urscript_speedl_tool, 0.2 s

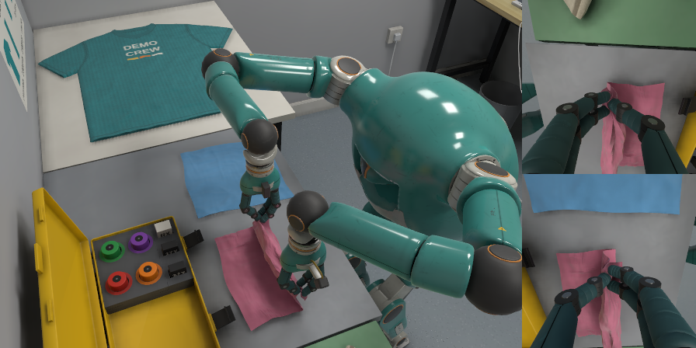R -3 831 717, 0 100 -1, 94 0 34, 0, tips 0 -6 146, 12 6 148, -12 4 146. L 79 832 522, 0 100 0, -94 0 -35, 0, tips 0 8 147, 12 -6 147, -12 -5 148. Base. Camera 1689, 0 70 72, 100 0 0

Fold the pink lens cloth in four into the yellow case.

speedl(in_tool([0.001, 0.052, -0.004, 0.00, 0.00, 0.00]), a=5) # right
rq_move(254) # right
set_thumb([0.000, 0.000, 0.000]) # right
set_index([0.000, 0.000, 0.000]) # right
set_middle([0.000, 0.000, 0.000]) # right
speedl(in_tool([0.001, -0.056, -0.004, 0.00, 0.00, 0.00]), a=5) # left
rq_move(255) # left
set_thumb([0.000, 0.000, 0.000]) # left
set_index([0.000, 0.000, 0.000]) # left
set_middle([0.000, 0.000, 0.000]) # left
set_base([0.000, 0.000, 0.00])
